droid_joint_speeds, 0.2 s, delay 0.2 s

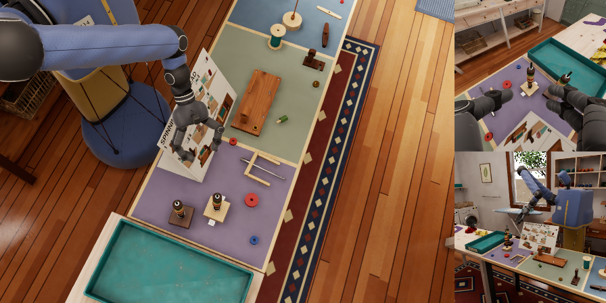R joints 136 15 -128 124 -75 -10 -51, 754 -141 305, 60 -33 -73, -48 -88 0, 60, tips 0 -42 168, 15 41 169, -15 40 169. Torso joints 646. Base. Camera 1058 -456 1430, -20 30 -93, 78 62 3

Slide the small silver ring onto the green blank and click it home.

[0.00, -0.01, 0.00, 0.00, 0.00, 0.00, 0.01, 0.60, 0.000, 0.000, 0.000, 0.000, 0.000, 0.000, 0.000, 0.000, 0.000, 0.000, 0.000, 0.000, 0.00]
